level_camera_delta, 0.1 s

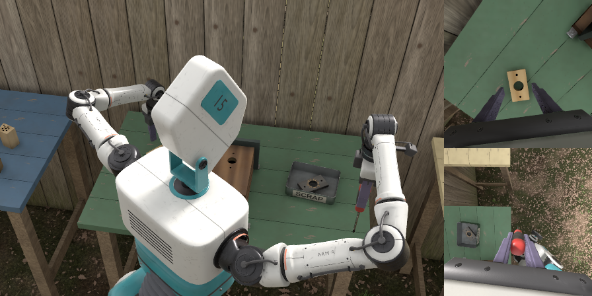R 388 1126 990, 1 100 0, -30 0 -96, 29. L -235 1439 1542, 0 100 0, 65 0 -76, 76. Base. Camera 1489, 0 69 73, 100 0 0

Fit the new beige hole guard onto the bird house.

R500500500500500500471 L500510499
